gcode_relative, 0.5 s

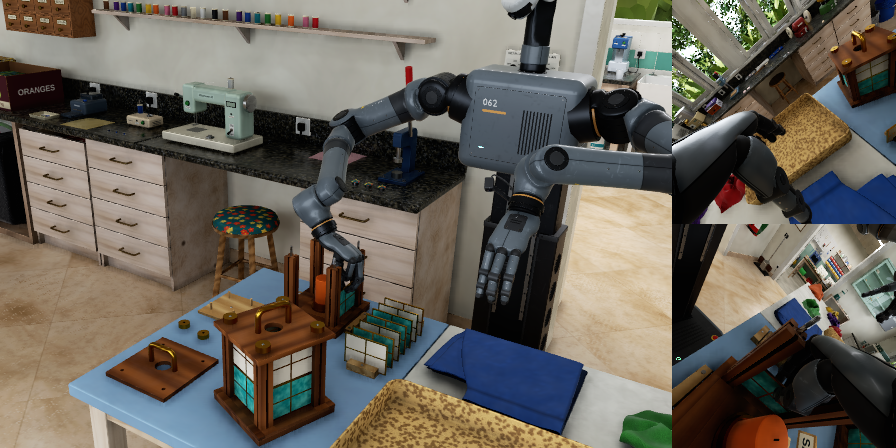R 412 -281 96, 15 6 -99, -8 100 5, 3, tips 17 37 123, 24 57 124, 6 56 124, -14 43 56. L 540 122 282, 0 0 -100, -100 0 0, 96, tips 17 13 122, 29 -106 123, 6 -107 125, -18 -107 121. Base. Camera 1637 427 824, -79 -48 -37, -53 85 3

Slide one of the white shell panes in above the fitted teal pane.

T1 G91 G1 X0.5 Y0.5 Z48.4 A0.0 B0.0 C0.0 S15.0
T1 M100 (thumb) 0.0 -3.3 0.2
T1 M100 (index) 0.5 2.9 0.1
T1 M100 (middle) 0.0 3.0 0.1
T1 M100 (ring) 0.1 -1.8 8.6
